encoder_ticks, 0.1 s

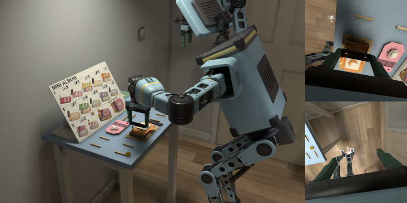R joints 12 137 32 108 -46 81 -144, 439 -305 286, 0 0 -100, 0 -100 0, 110. L joints 104 87 -73 122 89 -91 -56, 388 436 76, 0 0 -100, 100 -1 0, 79. Torso joints 356. Base. Camera -253 1552 813, 41 -80 -44, -89 -45 0
2189,3607,2408,3281,1520,2973,408,110,3229,3043,1215,3431,3066,1018,1407,79,356,0,0,2048

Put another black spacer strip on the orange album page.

2189,3607,2408,3281,1520,2973,408,110,3226,3049,1217,3419,3067,1021,1389,69,356,0,0,2048
